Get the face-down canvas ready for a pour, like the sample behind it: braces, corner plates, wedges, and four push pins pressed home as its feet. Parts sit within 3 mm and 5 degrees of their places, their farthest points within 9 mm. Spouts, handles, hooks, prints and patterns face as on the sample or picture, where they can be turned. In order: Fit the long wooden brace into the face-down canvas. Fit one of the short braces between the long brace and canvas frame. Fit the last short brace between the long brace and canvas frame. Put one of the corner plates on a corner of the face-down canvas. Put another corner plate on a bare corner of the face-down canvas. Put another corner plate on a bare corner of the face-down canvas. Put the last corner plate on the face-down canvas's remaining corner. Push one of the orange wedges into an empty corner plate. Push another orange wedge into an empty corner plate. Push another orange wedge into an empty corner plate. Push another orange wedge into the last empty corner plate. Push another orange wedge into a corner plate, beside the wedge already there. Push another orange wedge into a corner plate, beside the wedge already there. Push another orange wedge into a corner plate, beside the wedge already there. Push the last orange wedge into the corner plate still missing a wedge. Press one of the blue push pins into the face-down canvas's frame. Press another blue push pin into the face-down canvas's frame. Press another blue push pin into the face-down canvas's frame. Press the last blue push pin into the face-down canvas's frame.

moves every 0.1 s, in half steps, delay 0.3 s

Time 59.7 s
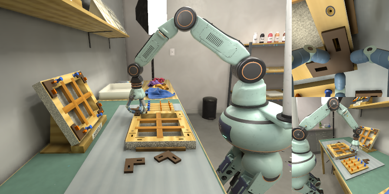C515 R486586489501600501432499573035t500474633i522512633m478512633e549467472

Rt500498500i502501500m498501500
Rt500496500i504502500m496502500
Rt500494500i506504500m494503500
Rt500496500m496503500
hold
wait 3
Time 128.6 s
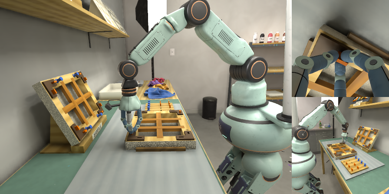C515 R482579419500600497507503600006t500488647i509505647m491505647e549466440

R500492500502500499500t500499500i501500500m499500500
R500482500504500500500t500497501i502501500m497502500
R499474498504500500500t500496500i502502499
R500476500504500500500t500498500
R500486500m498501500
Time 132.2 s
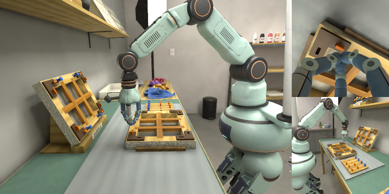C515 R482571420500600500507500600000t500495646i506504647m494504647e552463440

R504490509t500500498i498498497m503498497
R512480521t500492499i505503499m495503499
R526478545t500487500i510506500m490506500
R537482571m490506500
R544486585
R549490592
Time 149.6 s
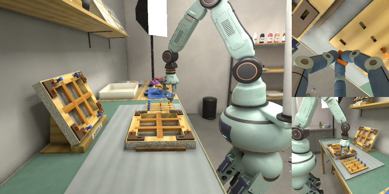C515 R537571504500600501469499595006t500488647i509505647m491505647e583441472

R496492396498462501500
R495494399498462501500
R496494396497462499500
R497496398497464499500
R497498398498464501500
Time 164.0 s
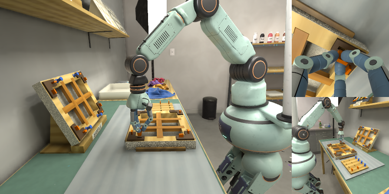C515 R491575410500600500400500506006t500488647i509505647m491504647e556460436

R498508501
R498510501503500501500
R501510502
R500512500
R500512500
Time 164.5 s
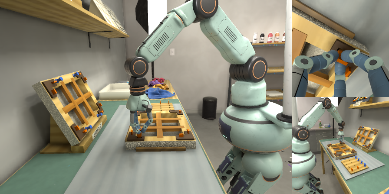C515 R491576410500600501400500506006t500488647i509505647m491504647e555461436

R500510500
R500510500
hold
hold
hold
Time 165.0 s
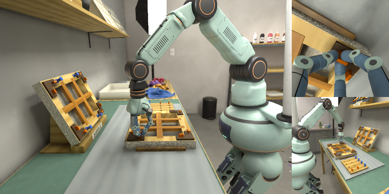C515 R491579411500600502400499506006t500488647i509505647m491504647e554462435

Rt500500499i500501500m500501500
R500500500t500501500i499500500m501500500
R500490500t500498500i502501500m498501500
R500480500497500499500t500496500i503502500m497502500
R500474500
R501476502t500499500m498502500
R500486500
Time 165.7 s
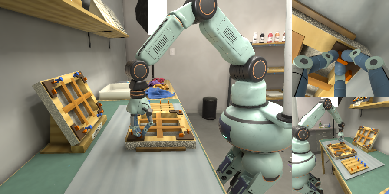C515 R491579411500600502400500506008t500487647i510505647m490505648e554462435

Rt500501500
hold
R500500500m500500499
Rt500505500i494497499m506497499
R498500501m505497500
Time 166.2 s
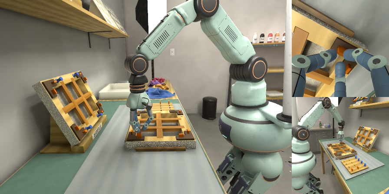C515 R491574411500600500400500506014t500485647i513507647m487507647e556460436

R496502500t500505500
R496504500t500505500i496498500m505497500
R496504500t500505500i496498501m505497500
R496504500t500502499i498499499m503498498
R497506499t500505497i494496496m507496496
R500512500t500506497i494496496m507496496
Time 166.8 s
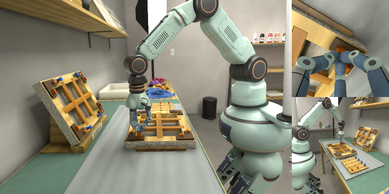C515 R490574411500600500400500506002t500491647i507504647m492504647e556461436

R500518500t500506498
R501524502t500507497i492495496m509495496
R503530501t500511495i487492492m513492492
R503536501t500513494i484491490m516490490
R503536501t500511494i486492491m514491491
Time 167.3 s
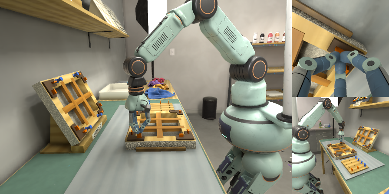C515 R490576410500600500400500506000t500493647i506504647m494504647e554462436

R500534500t500510495
R496534502t500510494i485491490
R498534501t500511495i484491490m514490491
R500532500
R500522500
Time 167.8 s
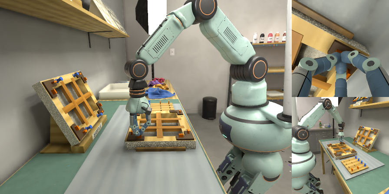C515 R490578411499600500400499506000t500495646i507504647m495504646e553463435

R498510501
R497490499t500511494
R497470499
R500462500
R501470502
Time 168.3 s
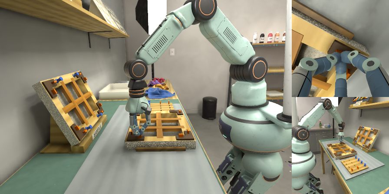C515 R490578411500600500400500506000t500494646i506504647m495504646e554463435

R500486500
hold
hold
R500500500
R501498502t500509496i488493493m512492493
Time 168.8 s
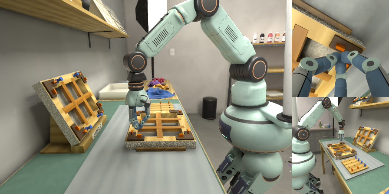C515 R490571411500600500400500506000t500494647i506504647m495504647e556460436

R502488510500502500500t500503497i494496495m506496495
R506480523500508500500t500493499i504501498m496502498
R513476551500516500500t500487499i510505499m489506499
R518478577500526500500i510506501m489506501
R522484591500532500500t500493501
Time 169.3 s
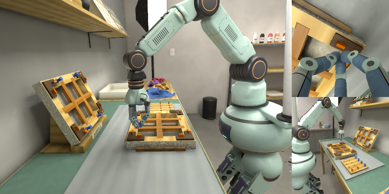C515 R490570412500600500400500507000t500493647i507504647m494504647e557459437

R526490598500534500500
R525492601500534500500i501501500
R526494603500534500500t500501500
R527498605501534497500t500501500
R526500603502534499500
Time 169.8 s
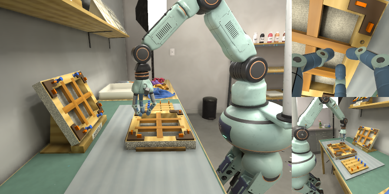C515 R496565435499600500406500533023t500480647i517509647m483510647e564451447

R525500601502534499500
R527502600502534499500
R525504601502534499500
R524504604502534499500
R526506603502534499500
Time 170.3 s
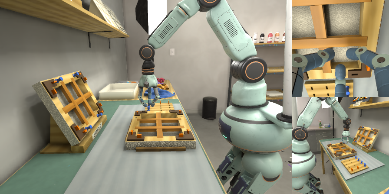C515 R504565466500600500424500565023t500481647i517509647m483510647e570447460

R525508601500534500500m500499500
R525508601500534500500
R525510601502534499500
R526512603502534499500
R526514603502534499500
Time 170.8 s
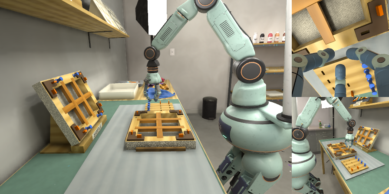C515 R510566492500600499446501584023t500481647i517509647m483510647e571447468

R525514601502534499500
R526518598502534499500
R525522601503534501500
R524526599503532501500
R522532591502530499500
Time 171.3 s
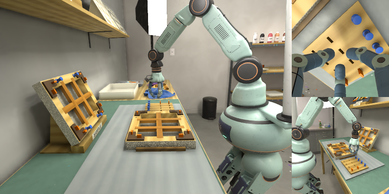C515 R517570520500600499476501597023t500481647i517509647m483509647e571450481

R521540578502526499500
R512546550502518499500
R506548522
R502542504
R500530500501500502500
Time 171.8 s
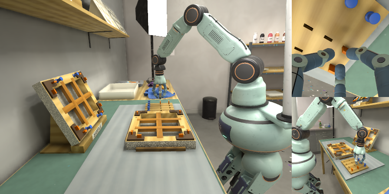C515 R523579544500600500503500600023t500481647i517509647m483509647e568458495

R499516498
hold
hold
hold
Rt500507500i492495500m508496500
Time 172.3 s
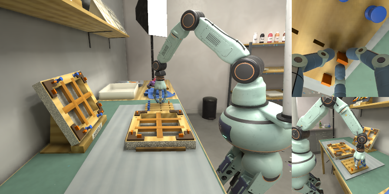C515 R523587545500600500505500600023t500481647i517509647m483509647e565464500

hold
hold
hold
Ri498499500m502499500
Rt500501500i496499499m504498499
Rt500502499i495499498m505498498
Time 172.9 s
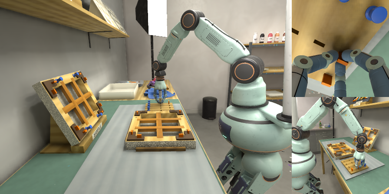C515 R523587545500600500505500600008t500488647i510505647m490506647e565463500

Ri494499497m506498497
Rt500503498i493499496
Rm507497496
Ri493499496
hold
R500498500
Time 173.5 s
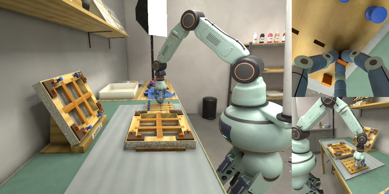C515 R523587545500600500505500600006t500488646i509505647m491505647e565463500

R500484500
R499466498500498500500
R492454484500486500500
R481450465500472500500
R472456445500456500500
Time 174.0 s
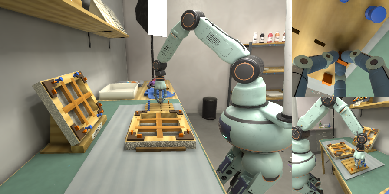C515 R523586545500600500505500600006t500489646i509505646m491505647e566463499

R465468430500444500500
R460476424499438498500
R459482422499436498500
R459488422500436500500
R462490423498436501500
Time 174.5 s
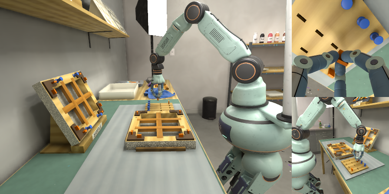C515 R518574534500600500474500597006t500489646i509505646m491505647e568456490

R462494423498438501500
R463496425498440501500
R461498426498438501500
R461502426500438500500
R464508428500442500500
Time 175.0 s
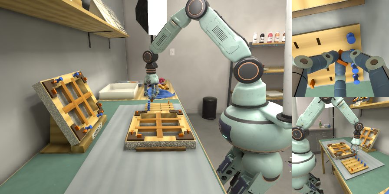C515 R507571512500600500423500564006t500489646i509505646m491505647e565453479

R468512436498448501500
R478520457498466501500
R490524478500482500500
R497516493
hold
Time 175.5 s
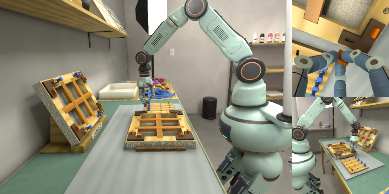C515 R497572493500600500401500513006t500489646i509505646m491505647e561455471

hold
hold
R500504500504498500500
R499508498510496502500
R501510497
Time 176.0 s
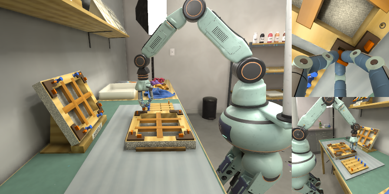C515 R495575490500600501400500505006t500489646i509505646m491505647e559456471

R502510499
R500512500
R498512501
R500512500
R500510500
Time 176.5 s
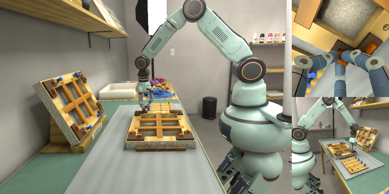C515 R496578490499600505400499504006t500489646i509505646m491505647e558457470

hold
hold
Rt500500501i500500501m501500500
R500500500t500500501i500500501m501500500
R500490500497500499500t500499500i501500500m499500500
R500480500495500498500t500498499i501501499m498501500
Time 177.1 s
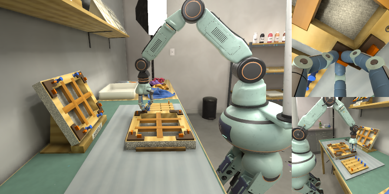C515 R495580490499600505400499504005t500489646i509505646m491505646e557458470

R498472501493500499500
R500474500493500499500
R500486500i501501500m498501500
R500496500i501501500
Rm499501500
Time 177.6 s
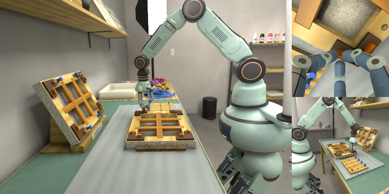C515 R495576489500600501400499504010t500487646i511506646m489506647e559456470

Rt500499501i501501501
Rt500504501i497498501m505498500
R498500501
R496502500t500505500i495497500m505497500
R496504500t500506499i495497499m506497499
R496504500t500506500i495497500
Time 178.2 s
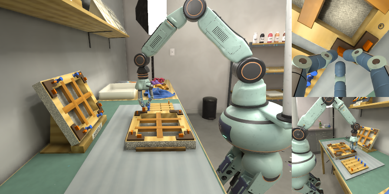C515 R495574490500600500400500504007t500489647i510506647m490505647e559456471

R496502500t500503499i496498498m504498498
R496504500t500504498i493496497m507496497
R498512501t500505497i493496496
R500518500
R502524499t500506497i491495495m508495495
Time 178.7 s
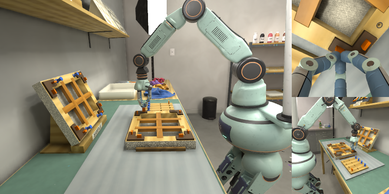C515 R494575490500600500400500504000t500493647i507504648m493504647e558457471

R504532498t500510495i486492492m513492492
R504538498t500512494i484490489m516490490
R502538499
R500534500
Rm515490491
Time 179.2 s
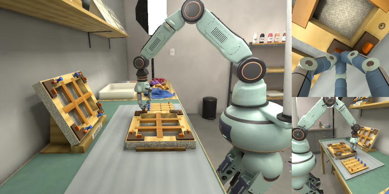C515 R494578490499600500400499504000t500494646i506504647m495504647e557458471

hold
R500532500
R500522500
R500510500
R500490500
R500470500
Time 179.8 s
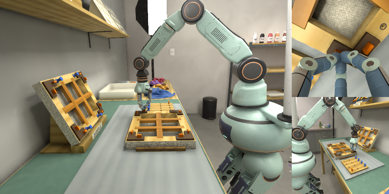C515 R494578490499600500400499504000t500494646i506504647m495504646e556459471

R498462501
R500470500
R500484500
hold
hold
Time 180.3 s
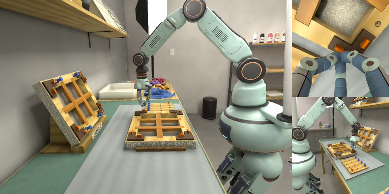C515 R494573490500600500400500504000t500494647i506503647m495504647e559456471

hold
R506492508500506500500t500510494i486492491m513492491
R516484519500516500500t500500497i496498495m503498495
R531484538500532500500t500490500i507504499m492505499
R546488556500546500500t500487500i511506500m488507500
R553494566500554500500m490506501
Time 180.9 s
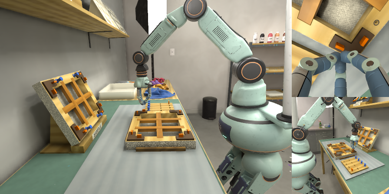C515 R495570491500600500400500507000t500493647i506503647m495504647e561454471

R556500569501558497500t500495500
R557502571501558497500
R556504569500558500500t500501500i500501500
R559508570500558500500m500499500
R557510571502558499500
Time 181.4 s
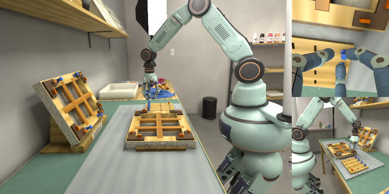C515 R507568505500600500412500547022t500480646i516509647m484510646e567451476

R557514571502560499500
R556516569502558499500
R556520569502558499500
R556524569500558500500
R552530564500552500500
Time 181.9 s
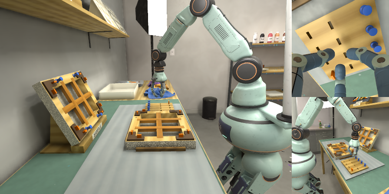C515 R522570525500600500451500587022t500481646i517510647m483509646e573450484

R546538556501546497500
R529546535501530497500
R510548513502512499500
R502540504
R500528500
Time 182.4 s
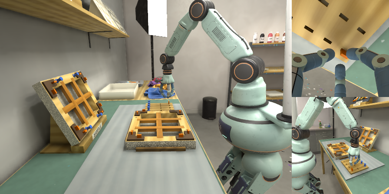C515 R538579544500600499503501600022t500481646i517510647m483509646e574455497

R501516497
hold
R500500500
hold
Rt500507500i492495499m508496500
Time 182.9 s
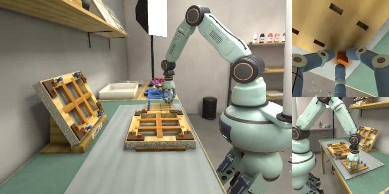C515 R538587544500600500505500600022t500481646i517510647m483509646e572458499

Ri492495499
Ri493496500
Ri497498500
Ri498499500m503499500
Rt500501500i497498499m504498499
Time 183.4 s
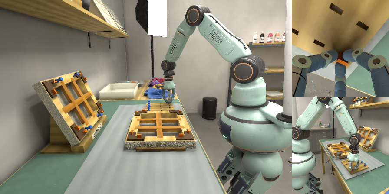C515 R538587544500600500505500600008t500488646i510506647m490506647e572458499

Rt500502501i495498499m505497499
Ri494497499m506497498
Rt500503500i493497498m506497497
Rt500503498i493498496m507497495
hold
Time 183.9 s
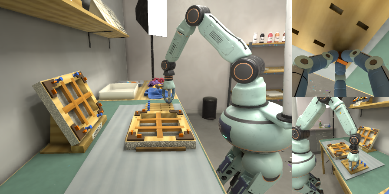C515 R538587544500600500505500600007t500488647i509505648m491505648e572458499

hold
hold
R500484500
R499466498500498500500
R501454482500486500500
